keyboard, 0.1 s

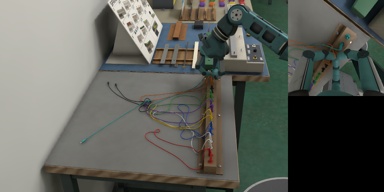R 210 636 1095, -1 100 1, 99 1 -13, 1, tips 0 -9 136, 9 5 136, -5 3 136. Base. Camera 677, -3 54 84, 100 6 0

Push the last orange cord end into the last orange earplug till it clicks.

> r2 w1 x1 thumb 0 -2 1 index 2 2 3 middle -2 2 3
